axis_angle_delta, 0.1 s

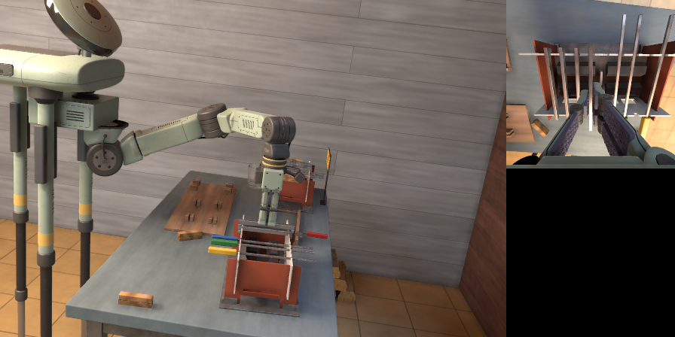R 765 -213 178, 0 0 -100, 8 -100 0, 5. Base. Camera 815 -1494 659, -8 96 -26, 99 11 11

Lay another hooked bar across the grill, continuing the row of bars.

position: 0.0 0.0 -0.5; gripper: 0.0
base: 0.0 0.0 0.0
